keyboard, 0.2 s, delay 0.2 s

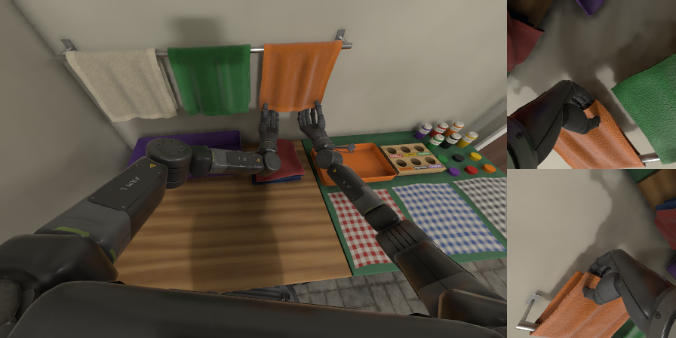R 229 384 595, -14 -76 63, -17 65 74, 22, tips 15 28 124, 21 63 126, 4 66 125, -13 64 122, -28 70 110. L 44 381 575, 4 -77 64, -5 -64 -76, 20, tips 15 -30 125, 21 -65 125, 4 -64 125, -12 -64 122, -28 -66 109. Base. Head 5 52. Camera 1419, 0 80 60, 100 0 0

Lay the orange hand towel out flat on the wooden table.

R> r1 s1 x13 thumb 0 2 0 index 0 -4 0 middle 0 -2 0 ring 0 -3 0 little 0 -4 0 L> r1 s1 x14 thumb 0 -3 0 index 0 3 0 middle 0 3 0 ring 0 3 0 little 0 3 0
